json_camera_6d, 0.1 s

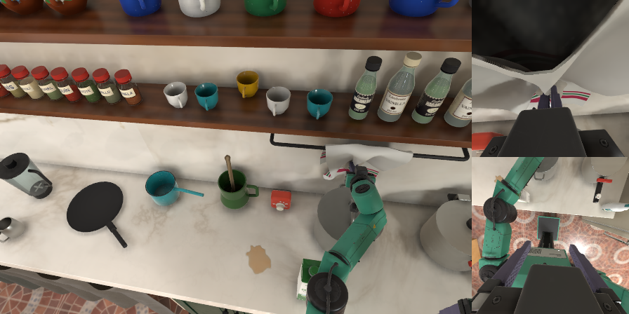R 373 269 467, 9 60 79, 98 9 -19, 80. L 408 29 1020, 20 -37 91, 98 8 -19, 2. Camera 2076, -10 -60 -79
{"right": {"position": [0.373, 0.269, 0.467], "rotation": [0.186, -0.792, 0.581, 0.978, 0.093, -0.187], "gripper": 0.080}, "left": {"position": [0.408, 0.029, 1.020], "rotation": [0.007, -0.926, -0.378, 0.979, 0.083, -0.186], "gripper": 0.002}}

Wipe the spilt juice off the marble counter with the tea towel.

{"right": {"position": [0.374, 0.267, 0.469], "rotation": [0.186, -0.791, 0.582, 0.978, 0.093, -0.186], "gripper": 0.080}, "left": {"position": [0.410, 0.027, 1.023], "rotation": [0.008, -0.925, -0.381, 0.978, 0.086, -0.188], "gripper": 0.003}}
